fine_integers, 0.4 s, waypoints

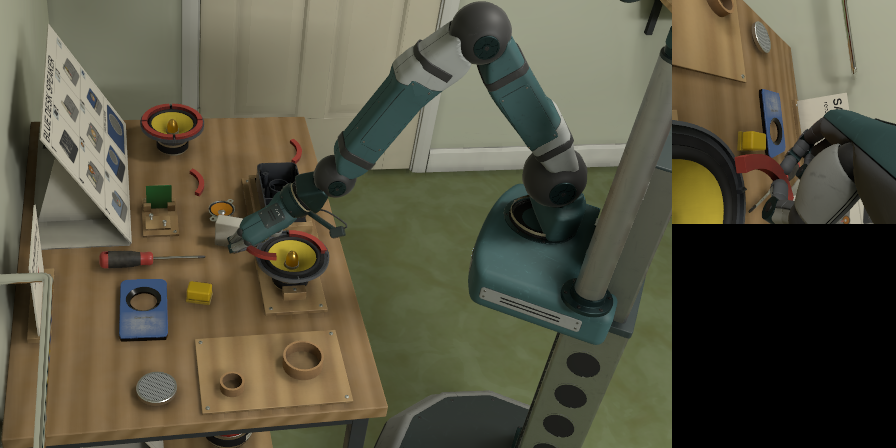R 554 247 95, 47 -22 -86, 49 87 4, 2, tips 17 32 107, 19 56 108, 7 44 72. Base. Camera 2 1463 1278, 23 -74 -64, -92 -38 10
55393,24686,9512,6707,25162,-1268,237,1713,3224,10663,1862,5559,10784,662,4363,7164,0,0,0

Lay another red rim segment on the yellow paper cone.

55465,24705,9465,6673,25206,-1237,120,1690,3258,10636,1866,5412,10696,658,4373,7186,-4777,4,-15
